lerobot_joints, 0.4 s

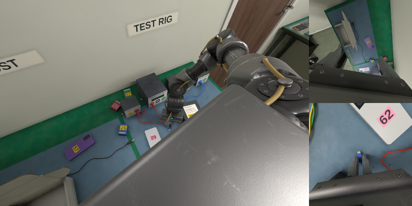R joints 66 50 -122 108 -42 -19 10, 312 -322 14, -11 14 -98, 77 63 0, 12. L joints 137 35 -124 112 -72 33 -150, 480 280 482, 0 0 -100, 76 -65 0, 110. Torso joints 887. Base. Camera 105 -44 770, 43 -34 -84, -62 -79 0
{"right_j1.pos": 65.5, "right_j2.pos": 50.2, "right_j3.pos": -122.2, "right_j4.pos": 108.0, "right_j5.pos": -41.5, "right_j6.pos": -19.0, "right_j7.pos": 10.0, "right_grip.pos": 11, "left_j1.pos": 136.8, "left_j2.pos": 34.6, "left_j3.pos": -124.0, "left_j4.pos": 111.8, "left_j5.pos": -71.9, "left_j6.pos": 32.8, "left_j7.pos": -149.5, "left_grip.pos": 100, "t1.pos": 887.5, "forward.pos": 0.0, "left.pos": 0.0, "turn_left.pos": 0.0}

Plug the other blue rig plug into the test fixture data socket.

{"right_j1.pos": 76.5, "right_j2.pos": 56.9, "right_j3.pos": -122.9, "right_j4.pos": 119.8, "right_j5.pos": -49.6, "right_j6.pos": -18.5, "right_j7.pos": 19.2, "right_grip.pos": 0, "left_j1.pos": 136.8, "left_j2.pos": 34.6, "left_j3.pos": -123.9, "left_j4.pos": 112.0, "left_j5.pos": -71.8, "left_j6.pos": 32.7, "left_j7.pos": -149.3, "left_grip.pos": 100, "t1.pos": 888.4, "forward.pos": 0.0, "left.pos": 0.0, "turn_left.pos": 0.0}
